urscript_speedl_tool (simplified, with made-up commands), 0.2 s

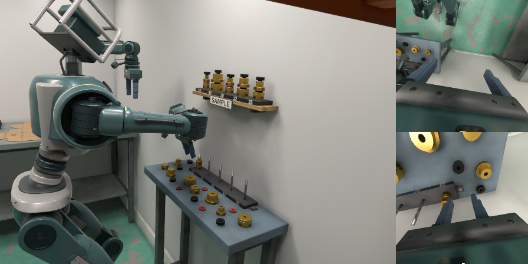R -13 419 1209, 29 94 18, -52 0 85, 42. L -302 181 1327, 0 100 0, -47 0 88, 110. Base. Camera 494, 1 25 97, 100 -6 0

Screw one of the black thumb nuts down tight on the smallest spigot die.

right: speedl(in_tool([-0.045, 0.141, 0.115, -0.01, -0.04, 0.01]), a=5)
right: rq_move(158)
left: speedl(in_tool([0.000, 0.000, 0.000, 0.00, 0.00, 0.00]), a=5)
left: rq_move(0)
set_base([0.000, 0.000, 0.00])
